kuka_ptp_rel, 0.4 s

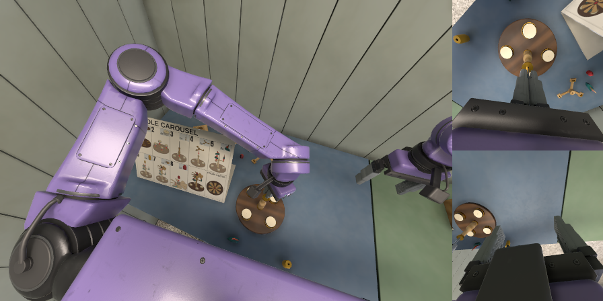R joints 137 78 50 120 -43 -111 74, 421 -341 272, 0 0 -100, 0 -100 0, 94. L joints 114 6 67 110 86 76 -158, 340 -58 184, 0 0 -100, 78 62 0, 5. Torso joints 825. Base. Head 17 56. Camera 118 21 709, 54 16 -83, 29 -96 0

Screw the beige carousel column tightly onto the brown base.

L: PTP_REL {A1 -0.68, A2 -0.08, A3 0.42, A4 0.04, A5 -1.29, A6 0.89, A7 34.18}
L: GRIP(20.4)
